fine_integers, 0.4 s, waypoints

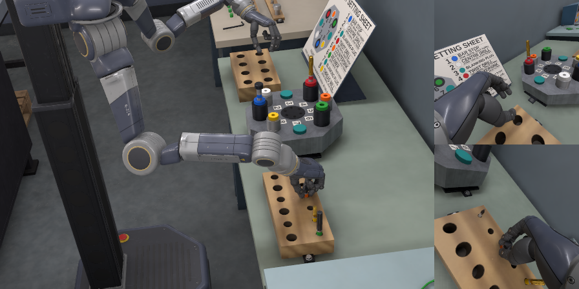R 544 -345 841, 5 2 -100, 90 43 5, 5, tips 15 35 125, 25 54 126, 6 57 126, -10 40 66, -22 39 60. L 541 288 952, -1 -48 -88, -90 39 -21, 30, tips 15 -25 124, 24 -69 125, 6 -69 125, -10 -40 66, -22 -39 60. Base. Camera 302 -1462 1820, 2 81 -58, 99 -8 -9
54367,-34486,84071,16672,26283,658,518,1494,3541,12505,2451,5398,12648,621,5720,12571,-993,3990,6579,-2160,3866,5956,54122,28849,95234,14878,-23844,6034,2980,1488,-2453,12414,2391,-6920,12525,592,-6948,12507,-987,-3987,6603,-2167,-3887,5954,0,0,0

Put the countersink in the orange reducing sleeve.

54342,-34568,83989,16710,26319,650,0,1598,4726,12079,2214,4548,12379,624,5043,12289,-993,3990,6279,-2060,3866,5656,54107,28832,95247,14889,-23843,5990,2977,1468,-2385,12434,2382,-6991,12532,587,-6965,12532,-995,-3986,6564,-2147,-3879,5952,-44,12,0
